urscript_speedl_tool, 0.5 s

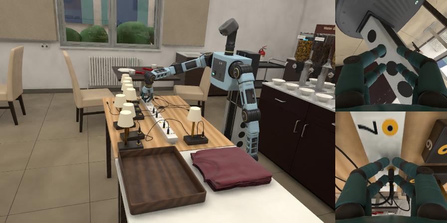R -130 608 1831, -11 94 34, -95 0 -30, 3, tips 18 -10 131, 19 10 131, -19 11 131, -19 -11 131. L 584 958 1542, -12 63 76, -78 -53 32, 17, tips 19 17 131, 19 -17 131, -19 -16 131, -19 17 131. Base. Camera 1465, 2 36 93, 100 -7 0

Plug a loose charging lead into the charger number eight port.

speedl(in_tool([-0.002, 0.000, -0.005, 0.00, 0.00, 0.00]), a=5) # right
rq_move(246) # right
set_thumb([0.000, 0.000, 0.000]) # right
set_index([0.000, 0.002, 0.000]) # right
set_middle([0.000, -0.002, 0.000]) # right
set_ring([0.000, 0.002, 0.000]) # right
speedl(in_tool([0.000, 0.000, 0.000, 0.00, 0.00, 0.00]), a=5) # left
rq_move(215) # left
set_thumb([0.000, 0.000, 0.000]) # left
set_index([0.000, 0.000, 0.000]) # left
set_middle([0.000, 0.000, 0.000]) # left
set_ring([0.000, 0.000, 0.000]) # left
set_base([0.000, 0.000, 0.000])
